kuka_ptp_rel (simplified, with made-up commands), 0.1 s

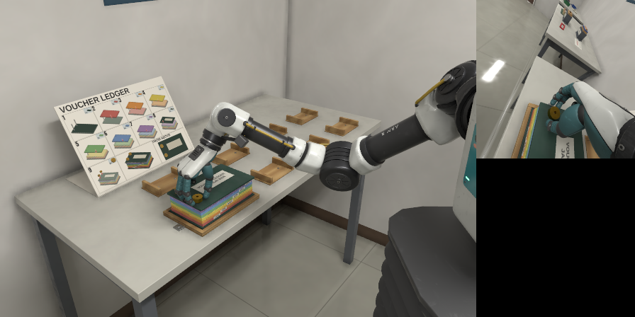R joints 36 29 84 50 -88 -36, 566 -356 93, 0 -1 -100, 79 61 -1, 31, tips 15 24 125, 24 69 125, 6 70 126, -10 40 66, -21 39 59. Torso joints 333. Base. Camera 403 518 651, 6 -89 -45, -100 -5 -2

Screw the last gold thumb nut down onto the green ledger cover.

PTP_REL {A1 4.43, A2 -0.92, A3 -6.84, A4 1.19, A5 -4.72, A6 -10.77}
GRIP(31.3)
